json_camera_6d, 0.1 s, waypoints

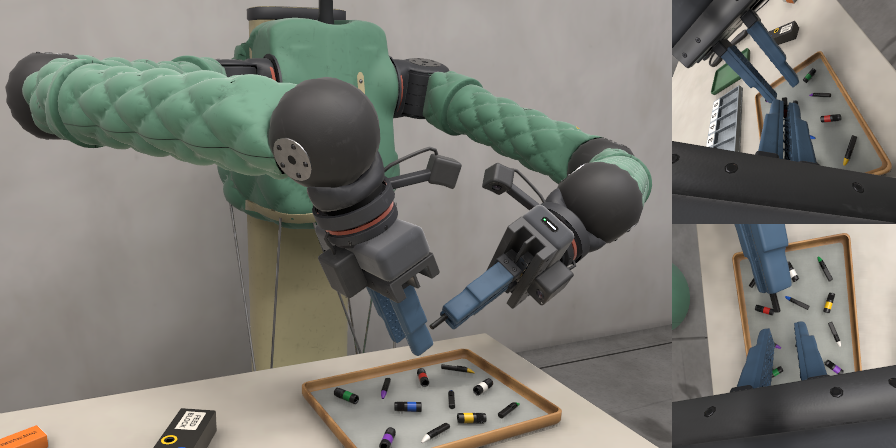R 68 101 589, 37 83 42, 49 21 -85, 22. L 117 85 611, -79 52 -33, -2 52 85, 4. Camera 311, 0 -97 -23
{"right": {"position": [0.068, 0.101, 0.589], "rotation": [0.789, -0.517, 0.332, 0.492, 0.208, -0.845], "gripper": 0.022}, "left": {"position": [0.117, 0.085, 0.611], "rotation": [-0.612, -0.681, 0.401, -0.019, 0.520, 0.854], "gripper": 0.004}}

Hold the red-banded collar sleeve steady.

{"right": {"position": [0.070, 0.102, 0.594], "rotation": [0.875, -0.440, 0.201, 0.348, 0.283, -0.894], "gripper": 0.022}, "left": {"position": [0.142, 0.073, 0.619], "rotation": [-0.607, -0.736, 0.299, -0.093, 0.440, 0.893], "gripper": 0.000}}
